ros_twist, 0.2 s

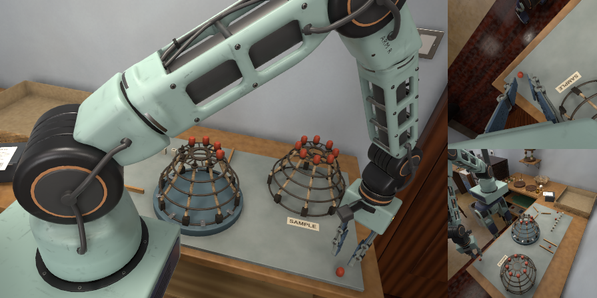R 308 -433 93, -1 1 -100, 50 86 1, 29. Base. Camera -218 -219 686, 81 15 -57, 23 -97 8

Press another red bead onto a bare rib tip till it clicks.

twist: {linear: {x: -0.014, y: -0.030, z: -0.086}, angular: {x: 0.00, y: 0.00, z: 0.00}}
gripper: {position: 0.029}
cmd_vel: {linear: {x: 0.000, y: 0.000}, angular: {z: 0.00}}
